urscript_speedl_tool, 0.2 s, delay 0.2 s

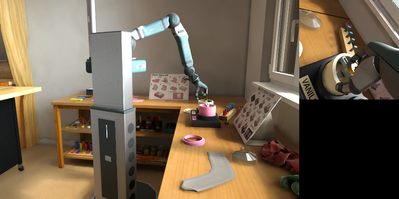R 382 318 1701, 0 100 0, 96 0 30, 31, tips 15 14 125, 17 77 126, 6 43 74. Base. Camera 1224, 0 19 98, 100 1 0

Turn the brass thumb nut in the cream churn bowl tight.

speedl(in_tool([-0.061, -0.010, 0.001, 0.00, 0.01, 0.09]), a=5)
rq_move(164)
set_thumb([0.000, 0.000, 0.000])
set_index([0.000, 0.000, 0.000])
set_middle([0.000, 0.000, 0.000])
set_base([0.000, 0.000, 0.00])
